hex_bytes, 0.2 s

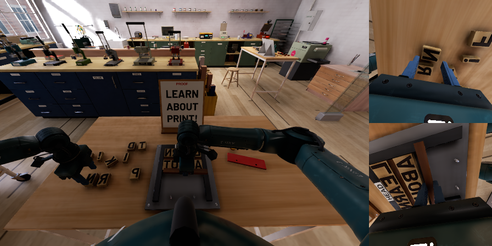R 4 460 253, -3 100 0, 0 0 -100, 16. L -387 480 248, 0 100 0, -10 0 99, 55. Base. Head 0 40. Camera 534, 0 64 77, 100 0 0

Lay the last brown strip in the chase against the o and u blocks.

7807E68747EF7FF7D9E908597F686C8008008007FA800800800800800
